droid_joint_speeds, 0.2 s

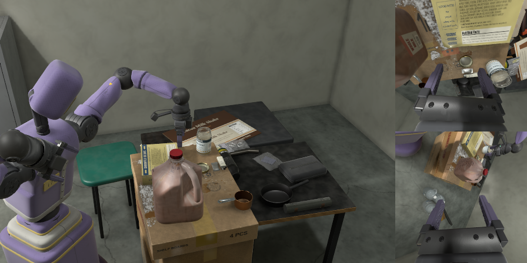R joints 3 132 41 88 -8 87 -144, 339 -130 1008, -1 69 -72, 7 72 69, 68. L joints 18 115 -15 91 116 -78 20, 327 424 766, -1 -1 -100, -42 91 -1, 68. Torso joints 107. Camera 1018 -683 1622, -41 74 -53, 87 49 1

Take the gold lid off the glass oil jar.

[-0.62, -0.12, 0.39, -0.05, 0.95, -0.85, -0.15, 0.00, -1.66, -0.06, 1.16, -1.14, 0.18, 0.09, 0.24, 0.00, 0.000]
